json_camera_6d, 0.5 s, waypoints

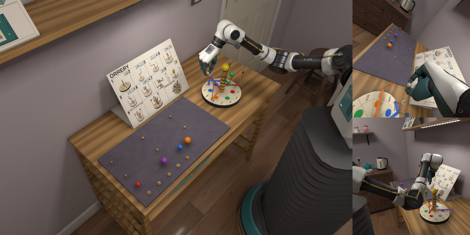R 155 -223 1396, 0 66 75, -81 44 -39, 3, tips 15 33 124, 16 58 125, 6 45 63, -10 42 56, -22 42 51. Base. Camera 1902, 0 -67 -75
{"arm": {"position": [0.155, -0.223, 1.396], "rotation": [0.583, 0.608, -0.539, -0.812, 0.436, -0.387], "gripper": 0.003, "thumb": [0.015, 0.033, 0.124], "index": [0.016, 0.058, 0.125], "middle": [0.006, 0.045, 0.063], "ring": [-0.010, 0.042, 0.056], "little": [-0.022, 0.042, 0.051]}, "base": [0.000, 0.000, 0.000]}

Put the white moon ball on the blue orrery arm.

{"arm": {"position": [0.162, -0.235, 1.406], "rotation": [0.560, 0.618, -0.552, -0.828, 0.419, -0.372], "gripper": 0.000, "thumb": [0.017, 0.047, 0.119], "index": [0.018, 0.045, 0.121], "middle": [0.006, 0.045, 0.063], "ring": [-0.011, 0.042, 0.057], "little": [-0.021, 0.041, 0.051]}, "base": [0.000, 0.000, 0.000]}
